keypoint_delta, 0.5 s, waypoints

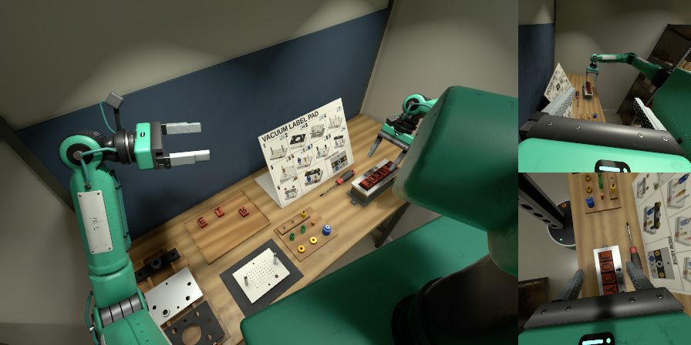R 424 662 663, -37 88 -29, -60 1 80, 80. L -136 352 422, 94 16 30, 32 -14 -94, 110. Camera 1696, -2 73 68, 100 2 0

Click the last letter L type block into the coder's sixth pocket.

R544451534500500500500500500 L500500501
